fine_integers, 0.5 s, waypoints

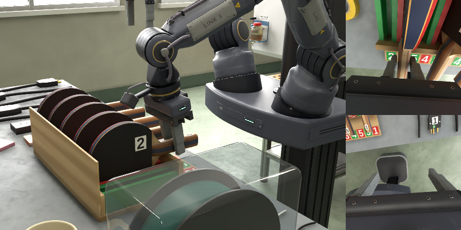R 395 -204 290, 0 0 -100, 0 -100 0, 110. L 534 225 87, -20 -1 -98, 6 -100 0, 28. Camera 994 971 460, -49 -81 -33, -86 52 1
39472,-20404,28979,-31415,3,33,11000,53448,22519,8705,31163,960,-3209,2771

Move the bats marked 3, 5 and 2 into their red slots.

39503,-20402,28995,-31425,-12,36,11000,53458,22454,11220,31160,949,-3121,2759
